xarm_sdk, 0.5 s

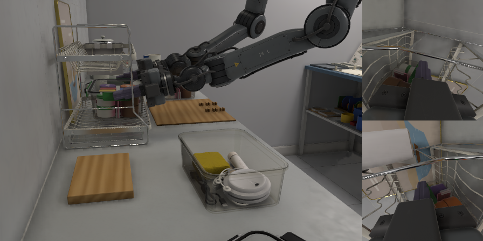R 588 -253 128, 98 1 -20, -20 0 -98, 0. L 605 20 129, 97 -11 -20, 20 -2 98, 0. Base. Camera 631 916 324, -21 -93 -29, -98 22 0
right.set_servo_cartesian([587.7, -252.7, 128.2, -101.7, 0.0, -89.4])
right.set_gripper_position(0)
left.set_servo_cartesian([604.9, 20.5, 129.4, 101.6, 0.1, 83.3])
left.set_gripper_position(0)
base.move(0.0, 0.0, 0.0)

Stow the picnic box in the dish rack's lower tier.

right.set_servo_cartesian([618.8, -236.4, 113.5, -101.1, 1.1, -86.9])
right.set_gripper_position(1)
left.set_servo_cartesian([633.1, 0.7, 116.7, 101.0, 1.2, 80.6])
